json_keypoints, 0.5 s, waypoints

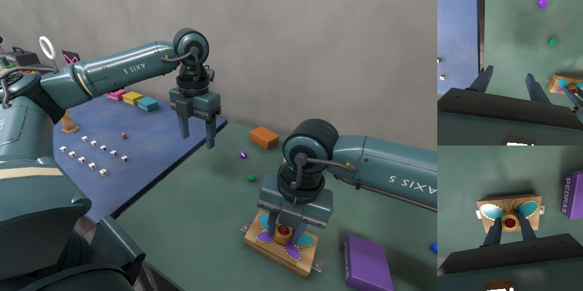R 363 112 51, 0 1 -100, 28 -96 -1, 35. L 400 377 141, 0 -1 -100, 10 -100 1, 70. Base. Camera 97 56 427, 63 52 -58, 64 -77 0
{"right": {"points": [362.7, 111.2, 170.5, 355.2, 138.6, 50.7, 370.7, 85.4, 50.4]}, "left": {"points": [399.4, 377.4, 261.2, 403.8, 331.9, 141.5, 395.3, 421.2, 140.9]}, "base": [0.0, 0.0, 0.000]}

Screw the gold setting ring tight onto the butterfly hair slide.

{"right": {"points": [362.4, 111.5, 170.6, 366.0, 121.8, 50.6, 359.9, 102.3, 50.5]}, "base": [-0.2, -0.1, 0.000]}
